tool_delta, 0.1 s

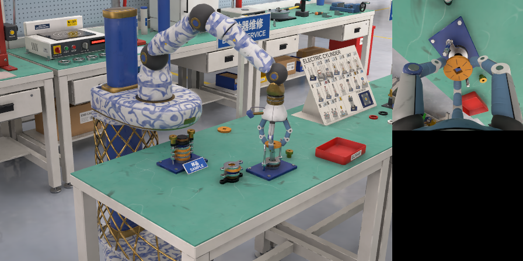R 278 740 1857, 0 100 0, 29 0 96, 53, tips 0 -33 146, 30 17 146, -31 18 146. Base. Camera 848, 0 35 94, 100 -1 0

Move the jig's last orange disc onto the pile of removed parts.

R501498474500500500485t500511496i483491494m517491494 B500500500
